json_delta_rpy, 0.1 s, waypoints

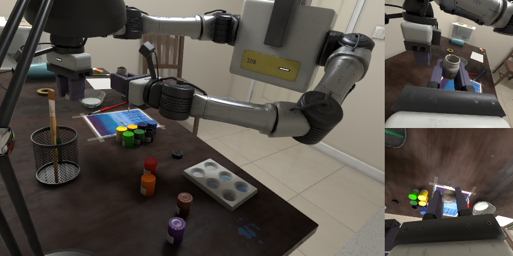R 653 -326 123, -1 0 -100, 10 -100 -1, 28. L 577 -233 167, 1 -100 0, -100 -1 0, 26. Base. Camera 1026 229 363, -80 -42 -43, -52 84 15

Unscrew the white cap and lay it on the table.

{"right": {"position": {"x": 9.4, "y": -10.8, "z": -72.1}, "rotation": {"roll": -0.2, "pitch": -0.2, "yaw": -14.5}, "grip": 0.00}, "left": {"position": {"x": -0.2, "y": 0.5, "z": 0.3}, "rotation": {"roll": 0.0, "pitch": 0.0, "yaw": 0.1}, "grip": 0.00}, "base": {"forward": 0.0, "left": -0.2, "turn_left": 0.0}}
